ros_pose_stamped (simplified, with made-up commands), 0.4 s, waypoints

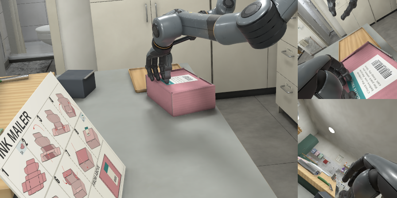R 469 -257 984, 80 21 -57, 55 13 82, 17, tips 17 30 124, 25 64 124, 6 64 124, -14 64 120. L 502 -45 875, -3 -4 -100, -33 94 -3, 25, tips 19 -29 122, 26 -70 124, 6 -70 124, -15 -72 121. Base. Camera 555 1355 1321, 0 -94 -35, -100 3 -7
right_pose: {position: {x: 0.4691, y: -0.2567, z: 0.9841}, orientation: {x: 0.543, y: 0.699, z: 0.371, w: 0.281}}
right_gripper: {position: 0.0173}
right_thumb: {thumb_x: 0.0168, thumb_y: 0.0298, thumb_z: 0.1235}
right_index: {index_x: 0.0250, index_y: 0.0637, index_z: 0.1242}
right_middle: {middle_x: 0.0056, middle_y: 0.0636, middle_z: 0.1244}
right_ring: {ring_x: -0.0141, ring_y: 0.0641, ring_z: 0.1204}
left_pose: {position: {x: 0.5016, y: -0.0447, z: 0.8746}, orientation: {x: 0.167, y: -0.986, z: 0.017, w: 0.020}}
left_gripper: {position: 0.0248}
left_thumb: {thumb_x: 0.0192, thumb_y: -0.0290, thumb_z: 0.1219}
left_index: {index_x: 0.0257, index_y: -0.0704, index_z: 0.1242}
left_middle: {middle_x: 0.0056, middle_y: -0.0702, middle_z: 0.1237}
left_ring: {ring_x: -0.0149, ring_y: -0.0725, ring_z: 0.1209}
base: {forward: 0.0000, left: 0.0000, turn_left: 0.000}

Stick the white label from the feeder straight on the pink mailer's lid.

right_pose: {position: {x: 0.4703, y: -0.2563, z: 0.9835}, orientation: {x: 0.543, y: 0.699, z: 0.371, w: 0.280}}
right_gripper: {position: 0.0175}
right_thumb: {thumb_x: 0.0168, thumb_y: 0.0300, thumb_z: 0.1235}
right_index: {index_x: 0.0251, index_y: 0.0637, index_z: 0.1242}
right_middle: {middle_x: 0.0056, middle_y: 0.0632, middle_z: 0.1244}
right_ring: {ring_x: -0.0139, ring_y: 0.0637, ring_z: 0.1205}
left_pose: {position: {x: 0.5083, y: -0.0377, z: 0.8855}, orientation: {x: 0.168, y: -0.985, z: 0.013, w: 0.022}}
left_gripper: {position: 0.0373}
left_thumb: {thumb_x: 0.0160, thumb_y: -0.0179, thumb_z: 0.1236}
left_index: {index_x: 0.0257, index_y: -0.0724, index_z: 0.1252}
left_middle: {middle_x: 0.0056, middle_y: -0.0722, middle_z: 0.1247}
left_ring: {ring_x: -0.0152, ring_y: -0.0727, ring_z: 0.1209}
base: {forward: 0.0001, left: 0.0000, turn_left: 0.001}
